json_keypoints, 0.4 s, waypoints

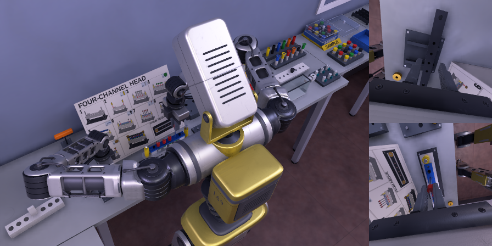R 350 -31 185, 0 0 -100, -100 -3 0, 12. L 365 272 67, 0 0 -100, 100 3 0, 38. Base. Camera -383 428 1216, 54 -37 -76, -53 -84 3
{"right": {"points": [350.1, -31.2, 304.8, 366.3, -30.7, 184.8, 334.0, -31.8, 184.8]}, "left": {"points": [365.1, 272.1, 187.5, 393.9, 272.8, 67.4, 335.9, 271.1, 67.5]}, "base": [0.0, 0.0, 0.000]}

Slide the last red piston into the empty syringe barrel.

{"right": {"points": [349.7, -31.2, 299.7, 359.8, -30.9, 179.7, 339.8, -31.6, 179.7]}, "left": {"points": [365.1, 272.1, 185.0, 393.9, 272.8, 65.0, 335.9, 271.1, 65.0]}, "base": [0.1, 0.0, 0.000]}
